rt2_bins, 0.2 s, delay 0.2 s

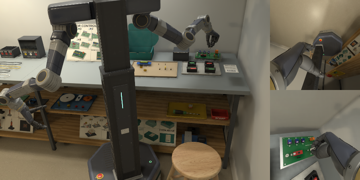R 241 -797 912, 0 2 -100, 24 -97 -2, 2, tips 15 37 124, 23 55 125, 6 54 125, -10 43 56, -22 42 51. L 26 425 749, 26 -89 -38, 48 -23 85, 96, tips 15 12 123, 21 -106 124, 4 -106 125, -13 -107 122, -28 -104 102. Base. Camera -1228 220 1545, 83 -24 -50, -30 -95 -6

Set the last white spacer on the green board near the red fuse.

0 129 128 124 128 128 128 255 128 128 128 128 128 128 128 128 128 128 128 128 128 128 128 128 128 128 128 128 128 0 128 128 128 128 128 128 128 128 128 128 128 128 128 128 128 128 128 128
